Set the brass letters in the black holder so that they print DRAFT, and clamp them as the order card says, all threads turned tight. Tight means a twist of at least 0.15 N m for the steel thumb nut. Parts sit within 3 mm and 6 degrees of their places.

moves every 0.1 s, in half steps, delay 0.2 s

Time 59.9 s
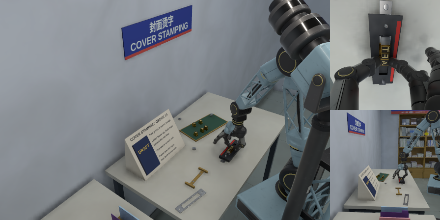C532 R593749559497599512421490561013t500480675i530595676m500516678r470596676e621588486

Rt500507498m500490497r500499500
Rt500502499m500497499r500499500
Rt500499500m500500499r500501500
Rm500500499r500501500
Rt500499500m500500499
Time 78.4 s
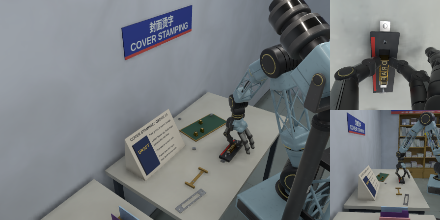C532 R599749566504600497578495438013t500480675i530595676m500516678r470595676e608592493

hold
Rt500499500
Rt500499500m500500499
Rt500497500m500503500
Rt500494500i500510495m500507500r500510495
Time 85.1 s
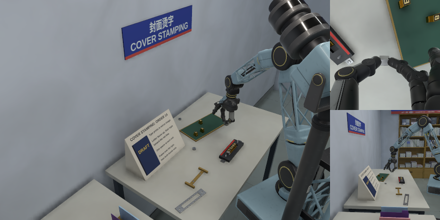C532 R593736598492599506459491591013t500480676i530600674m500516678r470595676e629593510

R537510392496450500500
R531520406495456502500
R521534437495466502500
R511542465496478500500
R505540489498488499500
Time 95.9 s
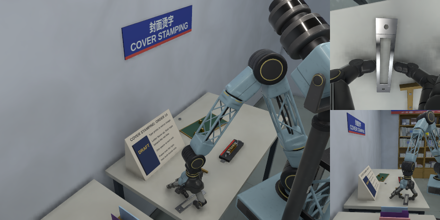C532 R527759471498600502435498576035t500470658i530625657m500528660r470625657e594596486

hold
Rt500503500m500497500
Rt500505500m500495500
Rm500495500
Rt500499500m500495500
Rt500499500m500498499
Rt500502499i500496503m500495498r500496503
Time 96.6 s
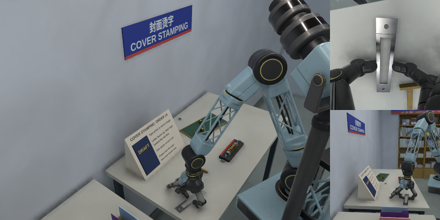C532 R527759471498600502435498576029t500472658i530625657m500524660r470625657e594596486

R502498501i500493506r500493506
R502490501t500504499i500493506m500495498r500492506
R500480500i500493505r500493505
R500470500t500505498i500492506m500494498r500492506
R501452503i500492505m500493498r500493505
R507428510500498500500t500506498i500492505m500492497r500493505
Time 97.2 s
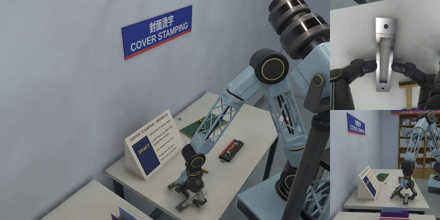C532 R527756471498600502435498576028t500472658i530615664m500523660r470615664e597594485

R521422527500496500500t500506497i500492505m500491496r500492505
R542440558500496500500t500507497i500492505m500490495r500492505
R561464584499496497500i500492504r500492505
R572482598499494497500i500492504r500492504
R575494601500494500500i500493504
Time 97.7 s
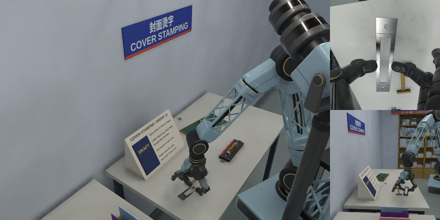C532 R533740480498600502433497574028t500472658i530604672m500523661r470604672e617587478

R577500602500494500500
R576500604501494498500r500497501
R576498604501494498500
R577500602501494498500
R577500602501496498500
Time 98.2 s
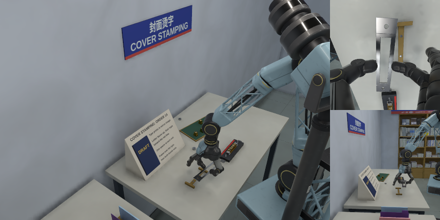C532 R553739507498600501429498570028t500472658i530596676m500523661r470596676e628585475

R576498604503494499500
R576498606503494499500
R576498604503494499500
R574500605502494496500
R572502600502494496500
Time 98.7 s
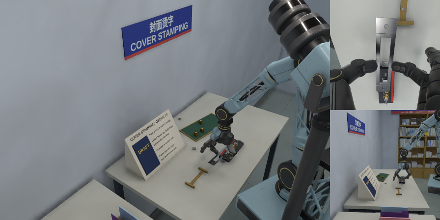C532 R574739534498600501425498566028t500472658i530595676m500523661r470595676e632585479

R566510593
R556520575503496499500
R538532552
R520538529
R506534511501498498500
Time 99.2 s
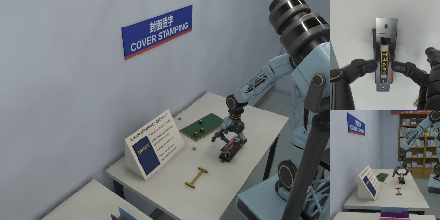C532 R591742557498600501422498563028t500472658i530595676m500523661r470595676e633587491

R501522503
R500510500
hold
hold
hold
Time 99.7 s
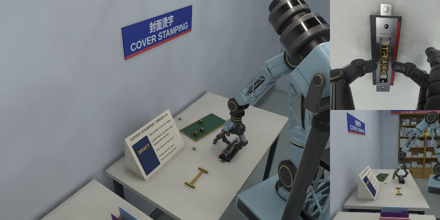C532 R593748560499600501421499562028t500472658i530595676m500523661r470595676e632589497

hold
R500502500502500501500
R500504500503498499500
R501506498
R500506500
R502506501
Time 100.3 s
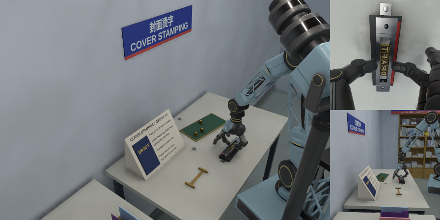C532 R593749560499600502421498561028t500472658i530595676m500523661r470595676e631589497

R500506500
R500508500
R500508500
R500508500
R500508500
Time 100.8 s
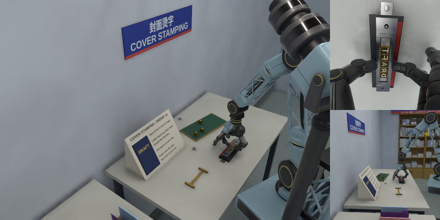C532 R593751560499600502421498561028t500472658i530595676m500523661r470595676e631590499

R500508500
R502506501
hold
R500500500
hold
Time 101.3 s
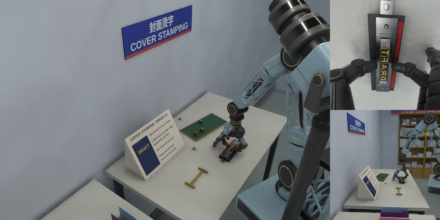C532 R593753560499600502421498561028t500472658i530595676m500523661r470595676e630590501

R500500500
Rt500504498m500494498
Rt500501500m500499500
Rt500499500m500501500
hold
Rt500498500m500502500
Rt500496500i500511494m500504500r500511494
Rt500498500i500517491m500504500r500520489
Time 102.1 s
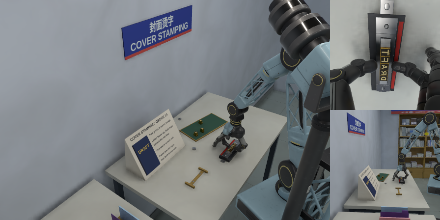C532 R593753560499600502421498561029t500472658i530595676m500524661r470595676e630590501

Ri500519489r500520488
Ri500514490r500514490
Rr500511491
R500496500i500505496m500500499r500508494
R500484500r500505497
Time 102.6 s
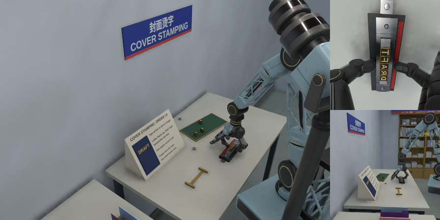C532 R593753560499600502421498561035t500469658i530615666m500528661r470618662e630590501

R497466501500494500500i500507495r500503498
R491450500499480502500i500505496
R472448503499462502500i500505496
R443460505500444500500i500505496
R417478509500432500500e494508524
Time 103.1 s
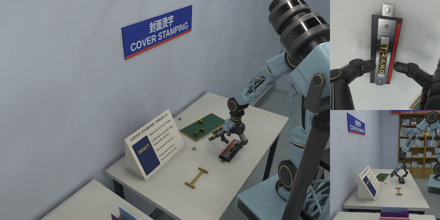C532 R591744560498600502413497549035t500469658i530622660m500528660r470624657e633588494

R408490510497428501500
R407496511497428501500
R406500510499428502500
R404502510499428502500
R406502511499428502500
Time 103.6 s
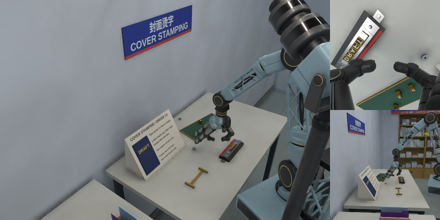C532 R567741563498600500401498486035t500469658i530625657m500528660r470624657e629592504

R408506510499428502500
R413514508499432502500
R427522507499440502500
R447532505501450503500
R468536503501462503500
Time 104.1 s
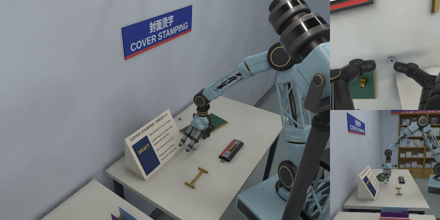C532 R544743565499600498429497430035t500469658i530625657m500528660r470624657e621600521

R485532500499474502500
R495522502500484500500
R499510502
R500502500502498501500
hold
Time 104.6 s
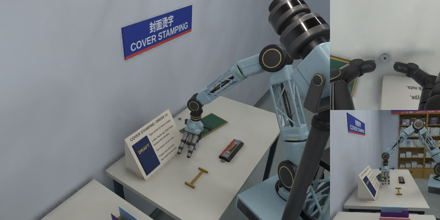C532 R539750566499600498446497416035t500469658i530625657m500528660r470624657e618605528

hold
R500514500t500501499m500499500
R499526497t500503499i500497502m500496499r500499501
R499530497t500502499i500500499m500499500r500500499
R499526497i500499500m500498499r500499500
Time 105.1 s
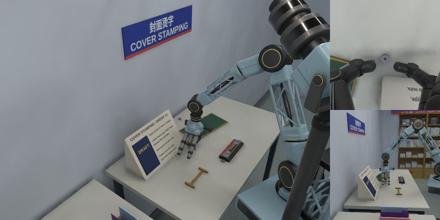C532 R539753565499600498446497416033t500470658i530624658m500527660r470624657e617606529

R500520500i500502498m500501500r500501499
R500516500i500501500m500501501r500503497
Rt500500501m500501501r500503497
Rr500505496
hold
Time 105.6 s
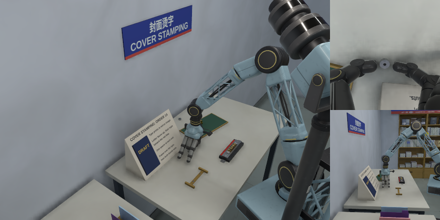C532 R539758565499600498446497416032t500472657i530625657m500526660r470620661e616608532

Rr500505496
Rt500502500m500498500
Rt500505500m500495500
Ri500500499
Rt500504500m500495500
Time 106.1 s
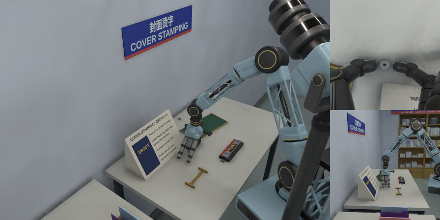C532 R539758565498600498446498416029t500473658i530624657m500525660r470624657e616608532

Rt500503500i500501499m500495500
Rt500503500m500495500
Rt500503499m500495500
Rt500504499m500495500
Rt500499500m500499500
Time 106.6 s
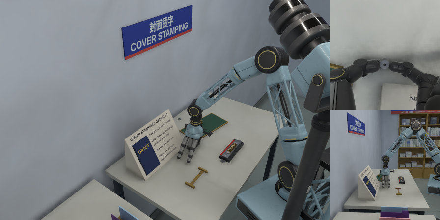C532 R539758565498600498446498416016t500478658i530625656m500517660r470625657e616608532

Rt500501499i500498502m500497498r500498501
R500498500t500502498i500493506m500495497r500496504
R500486500t500504498i500493506m500494497r500493506
R500470500500504500500i500492506m500495498r500492506
R503448499500518500500i500493506r500493505
R508434497500536500500t500504498i500492506m500494498r500493505
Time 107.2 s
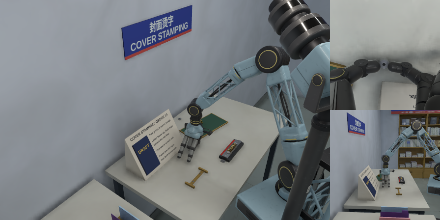C532 R539755565498600498445498416014t500478658i530618663m500516660r470618663e617606530

R528428486500556500500t500505498i500492505m500493497r500492505
R550438476498570499500i500496503m500492497r500492505
R569458467498576499500t500506497i500494503m500491496r500492505
R580480463500578500500i500493504r500492505
R585492461500578500500t500507497i500495503r500492505
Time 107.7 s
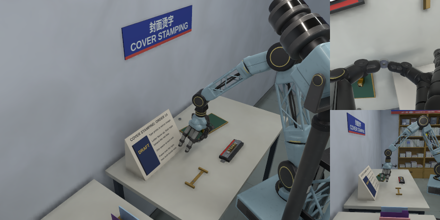C532 R549739561497600499411497454014t500479658i530609669m500515660r470607670e623595511

R586496459498578499500i500493503r500492504
R586500459498578499500
R583504460498576499500
R578510462498570499500t500506497i500496502m500490495r500497501
R567520468499562497500
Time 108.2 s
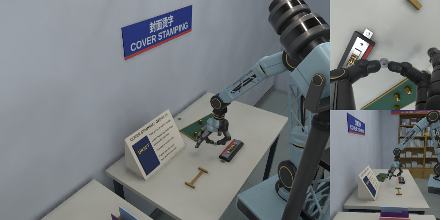C532 R571738550496600501403496525013t500479658i530598674m500516661r470597675e630587490

R545530478501550498500
R525536489501536498500
R511534496498520499500
R503526499
R500514500
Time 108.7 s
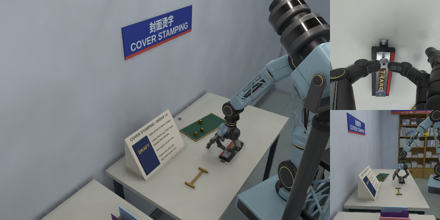C532 R582746545497600502421496562013t500479658i530595676m500516660r470594676e631587488

hold
R500500500
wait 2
R499502497502500501500
R499504497
R499506497
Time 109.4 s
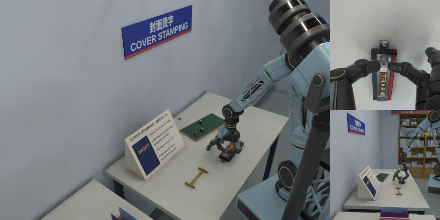C532 R581748545497600502421496562013t500479658i530595676m500516660r470594676e630587490

R501506503
R501506503
R502504501
R500506500
R500508500
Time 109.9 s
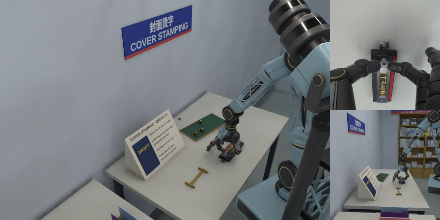C532 R581750545497600502421496562013t500479658i530595676m500516660r470594676e630588491

hold
R500500500
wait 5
Rt500504498m500493496
Rt500501499m500498499
Rt500499500m500501500
hold
Rt500498500m500502500
Rm500502500
Rt500496500i500507497m500505500r500507497
Rt500494500i500516491m500508500r500516491
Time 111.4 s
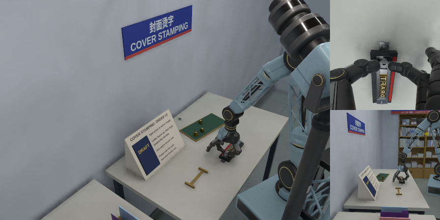C532 R581750545497600503421496562016t500477658i530595676m500517660r470594676e629588492

Ri500519489m500508500r500517491
Rt500497500i500516489m500505500r500516490
Ri500514489r500513490
Ri500510492r500512491
R501500503
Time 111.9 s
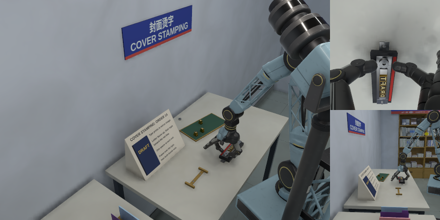C532 R581750545497600503421496562030t500472658i530617663m500525661r470616664e629588492

R505502509499500497500i500503497r500505496
R505504518497500497500i500501499
R491504520497500497500
R477502516r500502498
R479500504r500503497
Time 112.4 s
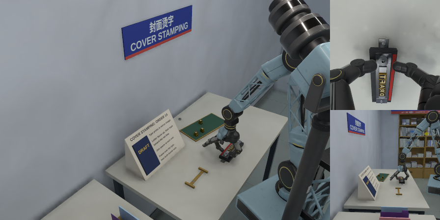C532 R581751548498600501421498562031t500472658i530624657m500526661r470622659e628589495

R483500495t500504499
R483502488502502501500t500507498
R482502487t500508497
R479502493t500509497
R482502492t500511497
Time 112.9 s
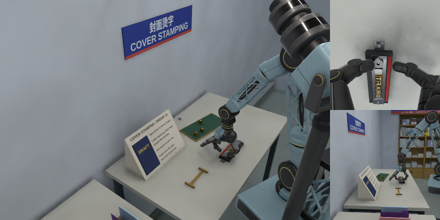C532 R578751546499600501422499562036t500466659i530624657m500526661r470622659e627589495

R494502469t500512497
R511502450t500513496
R535502465t500506498
R544500495t500498501
R531502514t500495502
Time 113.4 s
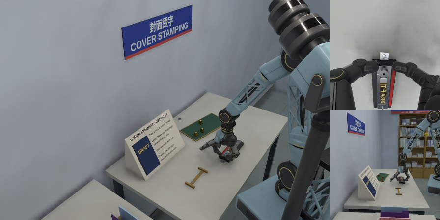C532 R580751538499600502422498562025t500477656i530624657m500526661r470622659e628588490

R512500516
R512502518
R512502516m500494498
R515500511m500493498
R512502512m500492497
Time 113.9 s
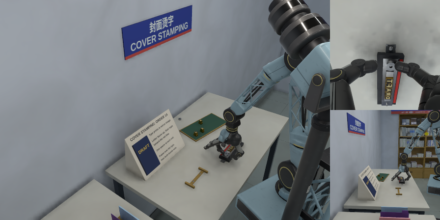C532 R584751542499600501421498562034t500473658i530624657m500530661r470622659e629588490

R500502520m500491497
R483502528m500491497
R468502527m500494498
R463500519500502500500m500501501
R475500502m500504502
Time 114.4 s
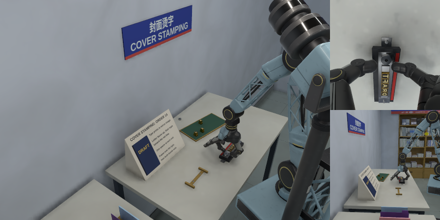C532 R582751548499600501422498562026t500472658i530624657m500522658r470622659e628589495

R482500492
R483502488t500507498
R481502489t500508497
R479502493t500509497
R483502490t500510497
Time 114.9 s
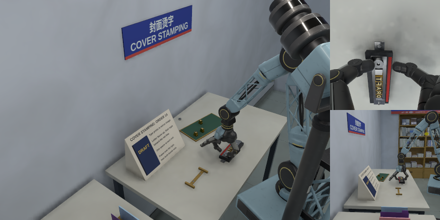C532 R578751546499600501422499563035t500467659i530624657m500525660r470622659e627589495

R494502469t500511497
R512502453t500512496
R537500466t500505498
R544500495t500498501
R529500513t500496502
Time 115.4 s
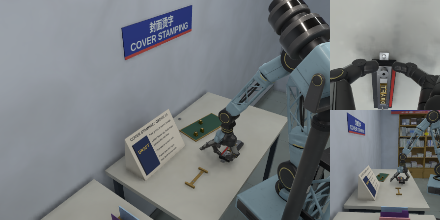C532 R580751538499600502422498563025t500477656i530624657m500525660r470622659e628588490

R512500516t500496501
R512502518
R514502517m500495498
R516502514t500499500m500494498
R514502513m500493498
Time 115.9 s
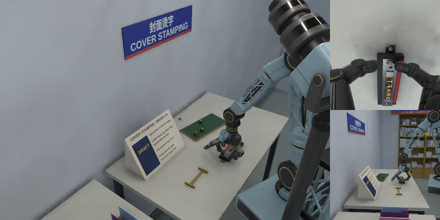C532 R584751542498600501422498562034t500473657i530624657m500530661r470622659e629588490

R500502520m500492499
R482502527m500492499
R466502527
R463500519m500501500
R475500502500502500500m500503500
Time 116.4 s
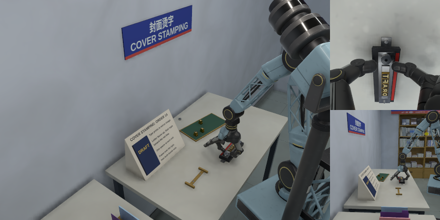C532 R582751548499600501422498563027t500472658i530624657m500522660r470622659e628589495

R481500494t500504499
R483502488t500507498
R482502487t500509498
R479502493t500510498
R482502492t500511498
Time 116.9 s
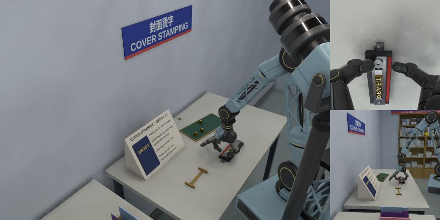C532 R578751546499600501423499563036t500466659i530624657m500525660r470622659e626589495

R496504470t500512497
R509504451t500513496
R512500459t500505498
Rt500498500
Rt500495501
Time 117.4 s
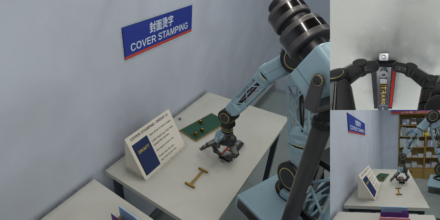C532 R578751538499600501423498564024t500478656i530624657m500525660r470622659e627588490

hold
R506500501t500497501
R526502505500498500500
R541502512498496499500
R530500516
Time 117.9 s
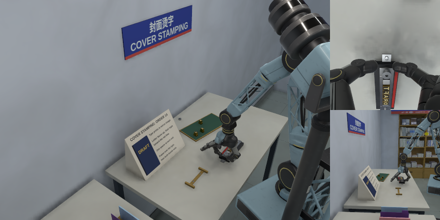C532 R580752538499600501422498563029t500473658i530624657m500525660r470622659e628588490

R512500516
R513502521m500496500
R514502517m500494499
R515502511m500493499
R513502510m500492499
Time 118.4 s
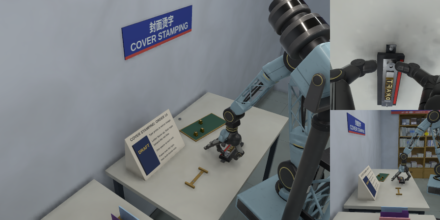C532 R584751543499600500421499562035t500472658i530624657m500530661r470622659e629588491

R498502519m500491499
R482504527m500491498
R466502527
R464500517m500501500
R475498502m500503501
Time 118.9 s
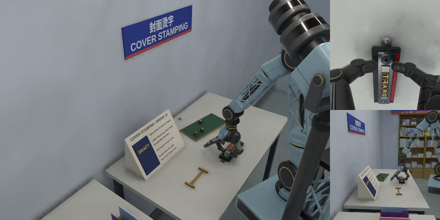C532 R582752548499600500422499562027t500472658i530624657m500522659r470622659e627589496

R481500494t500504499m500504501
R483502488t500507498
R482502487t500508497
R479502493t500509497
R483502490t500510497
